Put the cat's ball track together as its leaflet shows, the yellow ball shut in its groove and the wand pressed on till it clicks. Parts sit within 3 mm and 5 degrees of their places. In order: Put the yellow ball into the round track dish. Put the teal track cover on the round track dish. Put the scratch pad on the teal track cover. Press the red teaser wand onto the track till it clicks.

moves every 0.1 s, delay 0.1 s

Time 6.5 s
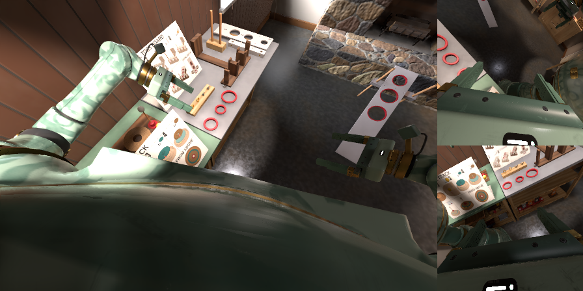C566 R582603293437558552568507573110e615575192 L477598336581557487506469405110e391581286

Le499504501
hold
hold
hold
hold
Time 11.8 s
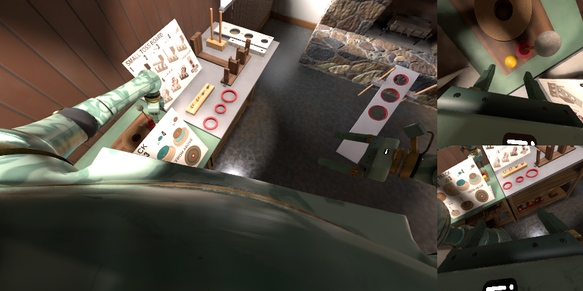C566 R582602293437558552568507573110e616575192 L420660359476597494481501598062e405582299

L497512499
hold
hold
hold
L500505500
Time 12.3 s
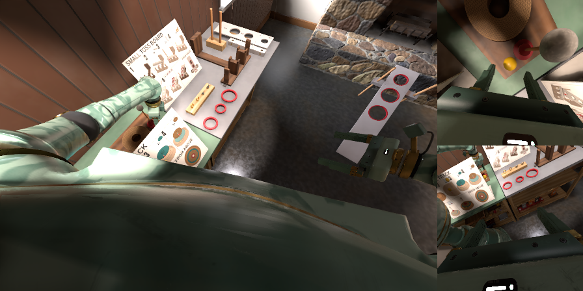C566 R582602293437558552568507573110e616575192 L419663358477597496482500598062e405583298

L499511500
L498517500
L497522500
L496525499
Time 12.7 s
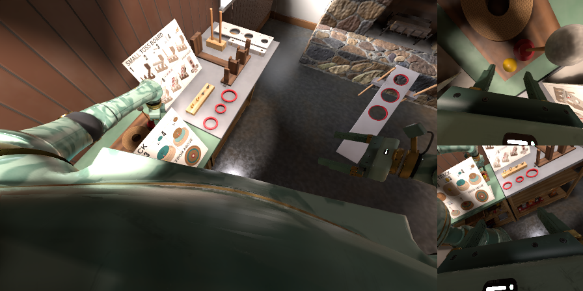C566 R582602293437558552568507573110e616575192 L419669359477597496482500598062e410585299

L495524499
L495519499
L497513499
hold
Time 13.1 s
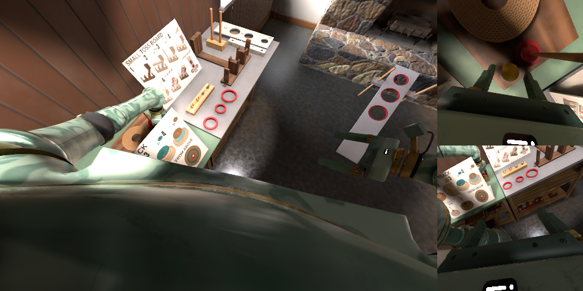C566 R582602293437558552568507573110e616575192 L417678358477597495482500598062e415586301

L499501500
hold
L500500500500500500460
L500500500500500500460
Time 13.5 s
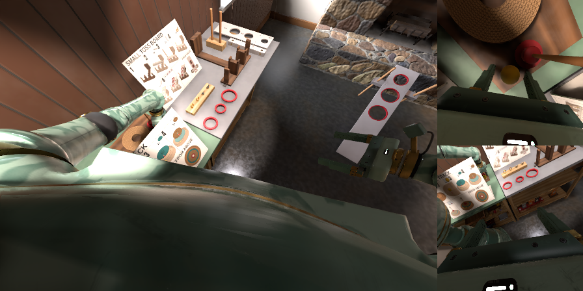C566 R582602293437558552568507573110e616575192 L416679358477597496482500598056e416587301

L500500500500500500460
hold
hold
hold
L500491500
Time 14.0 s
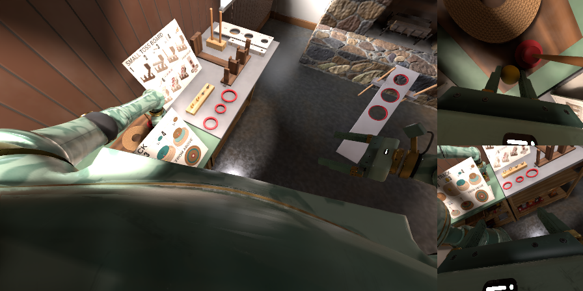C566 R582602293437558552568507573110e616575192 L416679358477597496482500598036e416587301

L500481499
L498470495500501500500
L497462488500503500500
L493460477499505500500
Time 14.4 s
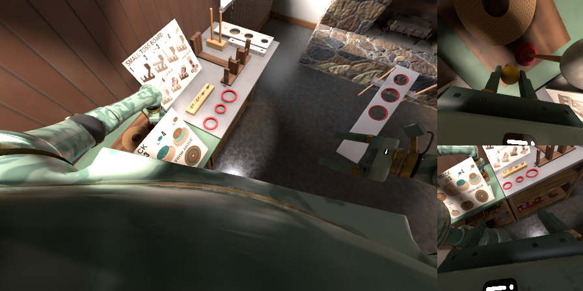C566 R582602293437558552568507573110e616575192 L416667356476597497484499599036e404584296

L489465466499506500500
L485472457499508500500
L482481452498509500500
L480487449498510500500
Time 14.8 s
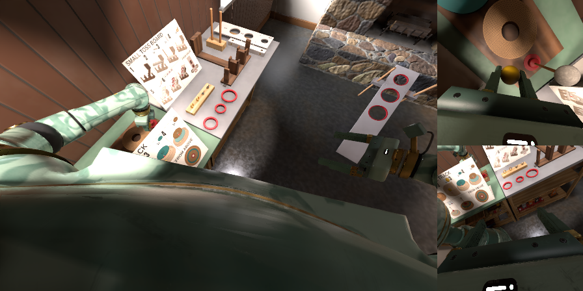C566 R582602293437557552568507573110e616575192 L410655339476597500496499600036e384575284

L480491449499510500500
L479494449499510500500
L478496449499509500500
L478498449499509500500
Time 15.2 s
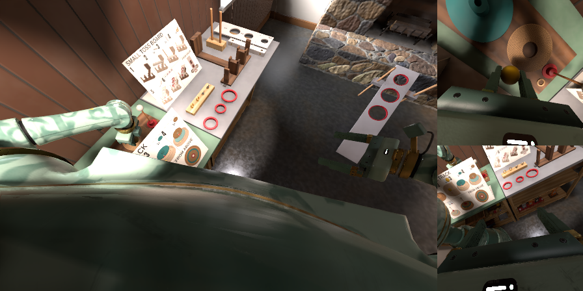C566 R582602293437557552568507573110e616575192 L401652317476597503510499600036e371559274

L478499449499509500500
L477500450499509499500
L476501450499509499500
L476502451500508500500
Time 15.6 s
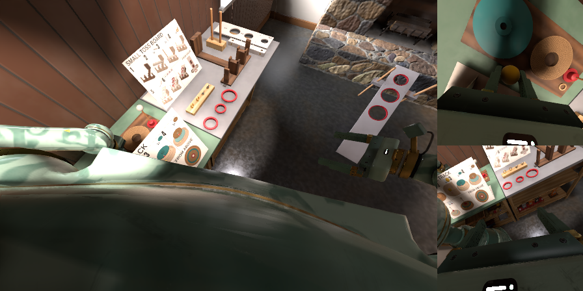C566 R582602293437558552568507573110e616575192 L391652296477597506523500597036e365541271

L475503450500508500500
L475503451499508500500
L474503452499508500500
L474504453500507500500
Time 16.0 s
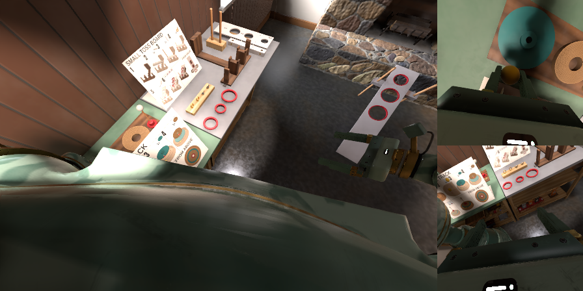C566 R582602293437558552568507573110e616575192 L380654274478597508534500594036e365532272

L474504453500507501500
L473504452500507501500
L473504453500507500500
L473505453500507500500
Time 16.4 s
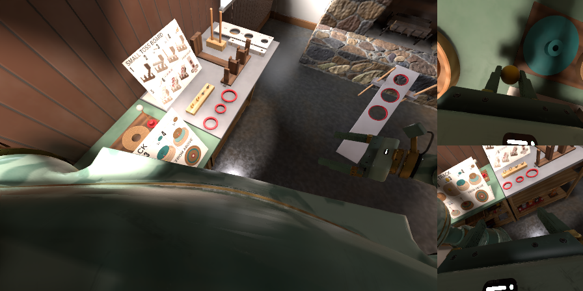C566 R582602293437558552568507573110e616575192 L368655254478597510544500590036e364534269

L473505454500506500500
L472505454500505500500
L472505454500504500500
L472505453500504500500
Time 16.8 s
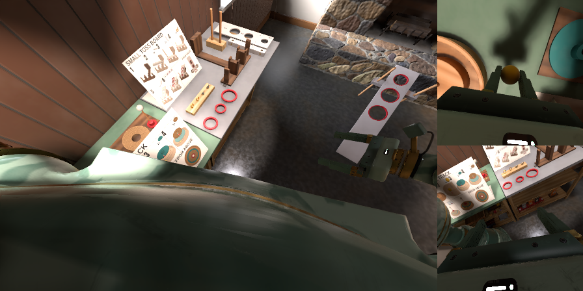C566 R582602293437558552568507573110e616575192 L356658234480597512550500586036e364541263

L471505454500503500500
L470505454500502501500
L470506455
L471508456500501501500
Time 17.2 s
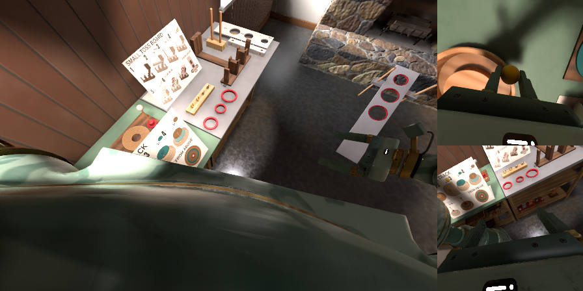C566 R582602293437558552568507573110e616575192 L343660214480597513554500584036e365551252

L474509461
L481509473
L489509486
L495506495
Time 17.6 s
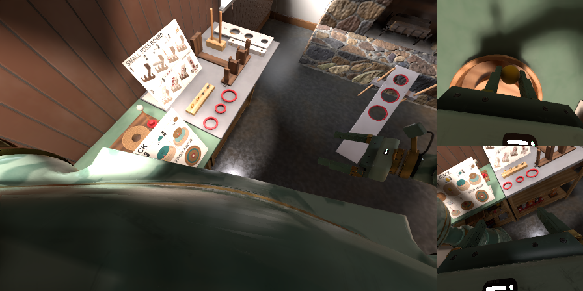C566 R582602293437558552568507573110e616575192 L335664201480597513554500584036e368559241

hold
hold
hold
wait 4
L501505499
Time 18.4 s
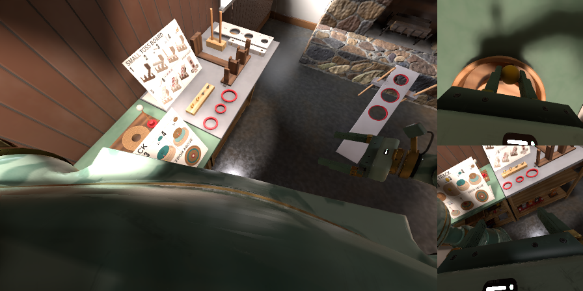C566 R582602293437558552568507573110e616575192 L335665201479597513554500584036e368560240

L503510498
L503516498
L502521499500500500500
L501523499
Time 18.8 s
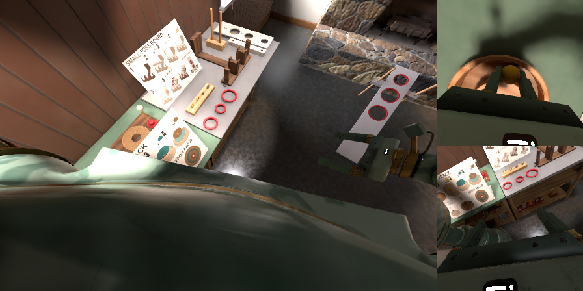C566 R582602293437558552568507573110e616575192 L336671201480597513554500584036e371565236

L500520499
L500514500
L500508499500500500510
hold
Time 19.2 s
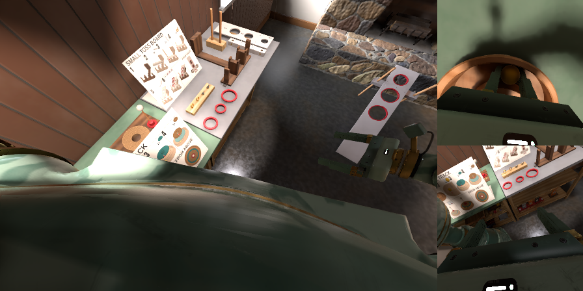C566 R582602293437558552568507573110e616575192 L336678200480597513554500584036e375571233

hold
hold
hold
hold
L500492500
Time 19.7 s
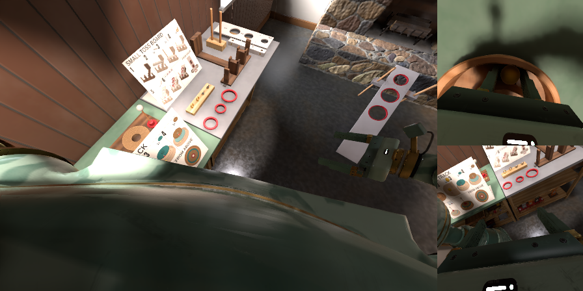C566 R582602293437558552568507573110e616575192 L336679200480597513554500584046e375571232

L500483501
L501476503
L503475506500500500504
L509478520500501500500
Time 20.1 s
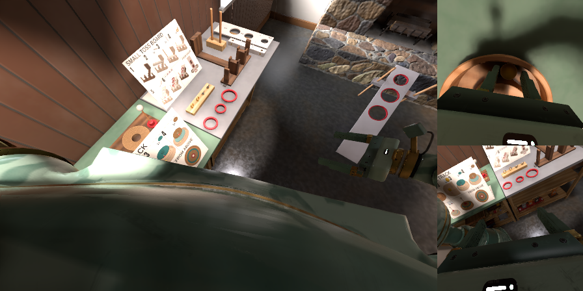C566 R582602293437558552568507573110e616575192 L336670201480597513554500584050e370562238

L516483534501503501505
L519487545502505502500
L520489550503506502504
L521492553504508503500
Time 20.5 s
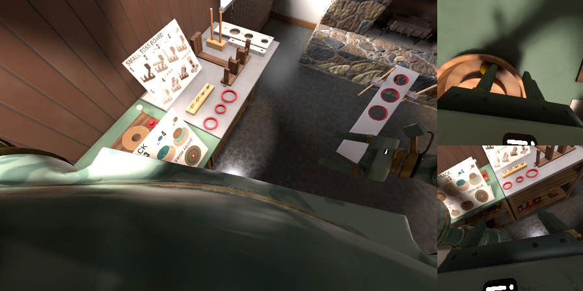C566 R582602293437558552568507573110e616575192 L344663219478596516559500581059e365551252

L521494554505509503504
L519496554505509503500
L518497554505509504505
L518498554505509504500
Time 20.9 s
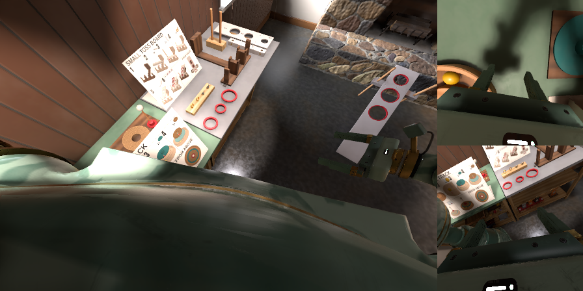C566 R582602293437558552568507573110e616575192 L352661242475593526570499572068e364545261

L518499554504509504504
L517500553504509504500
L517500554505510504500
L517501555505510504500
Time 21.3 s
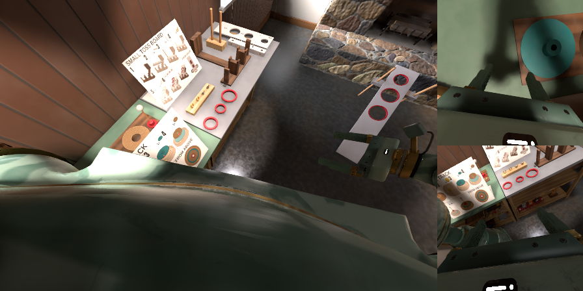C566 R582602293437558552568507573110e616575192 L360661265474590535579499561072e364542265

L516502555505509504500
L515504552504507503500
L514507548503506502500
L509510536
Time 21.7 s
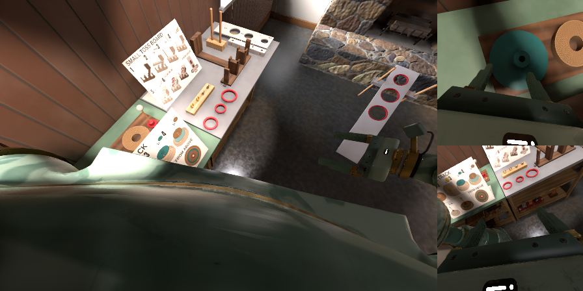C566 R582602293437558552568507573110e616575192 L367663288474586543586500552072e365545266

L504510521501501501500
L502506509
L500502502
hold
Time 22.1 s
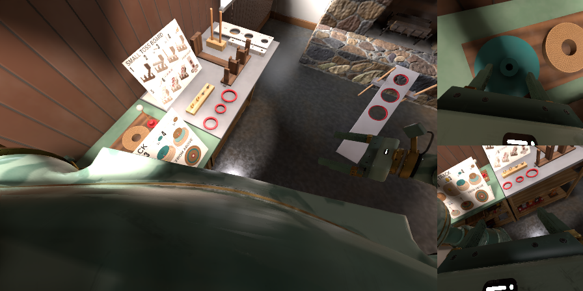C566 R582602293437558552568507573110e616575192 L368666294474586544586500551072e366548266

hold
hold
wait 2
L498505502
L497511504499500500500
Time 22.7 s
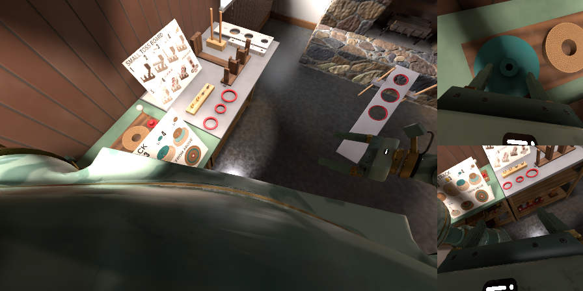C566 R582602293437558552568507573110e616575192 L367667294474586544586500551072e366549266

L495519506499500499500
L494524507e506521500
L496521507
L498515505
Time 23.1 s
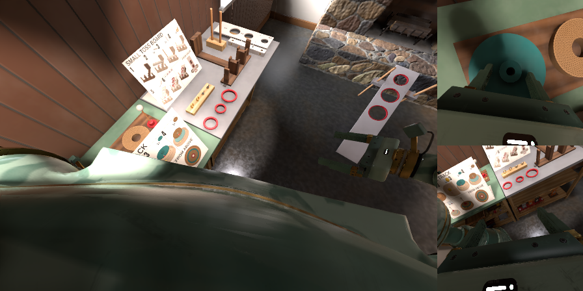C566 R582601293437558552568507573110e616574192 L366676297475586544586500551072e368557265

L499507501
L500502500
hold
L500500500500500500460
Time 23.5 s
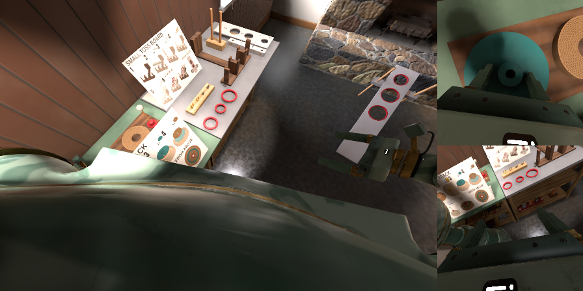C566 R582601293437558552568507573110e616575192 L365678298475586544586500551072e369559265

L500499500500500500460
L500499500500500500460
L500499500500500500490
L500500500500500500490
L500500500500500500490
hold
